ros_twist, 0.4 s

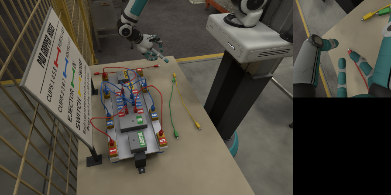R 414 -127 109, -70 -8 -71, 71 -5 -70, 36, tips 0 -26 146, 113 -37 129, 15 21 146, -15 21 147, -112 -37 129. Base. Camera 675 710 668, -16 -67 -73, -97 22 1

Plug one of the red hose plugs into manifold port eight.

twist: {linear: {x: -0.015, y: -0.044, z: -0.123}, angular: {x: 0.19, y: 0.09, z: -0.06}}
gripper: {position: 0.036}
thumb: {thumb_x: 0.000, thumb_y: 0.000, thumb_z: 0.000}
index: {index_x: 0.000, index_y: 0.000, index_z: 0.000}
middle: {middle_x: 0.000, middle_y: 0.000, middle_z: 0.000}
ring: {ring_x: 0.000, ring_y: 0.000, ring_z: 0.000}
little: {little_x: 0.000, little_y: 0.000, little_z: 0.000}
cmd_vel: {linear: {x: 0.000, y: 0.000}, angular: {z: 0.000}}
